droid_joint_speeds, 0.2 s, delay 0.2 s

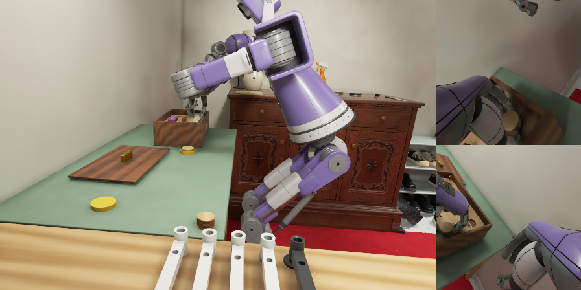R joints 68 109 -42 128 103 -41 -5, 400 -340 956, 0 1 -100, 88 47 0, 26, tips 15 26 124, 24 67 125, 6 68 125, -10 40 66. L joints 99 0 -90 113 31 -98 86, 383 -163 847, 1 -1 -100, -94 33 -1, 28, tips 15 -25 124, 24 -68 125, 6 -67 125, -10 -43 56. Torso joints 363. Base. Camera 169 1154 1072, 8 -96 -27, -99 -9 4

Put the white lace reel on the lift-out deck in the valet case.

[0.00, 0.00, 0.00, 0.00, 0.00, 0.00, 0.00, 0.73, 0.000, 0.000, 0.000, 0.000, 0.000, 0.000, 0.000, 0.000, 0.000, 0.000, 0.000, 0.000, 0.00, 0.00, 0.00, 0.00, 0.00, 0.00, 0.00, 0.63, -0.001, 0.011, 0.000, 0.000, -0.007, 0.001, 0.000, -0.007, 0.001, 0.000, 0.000, 0.000, 0.000, 0.000, 0.000, 0.00]
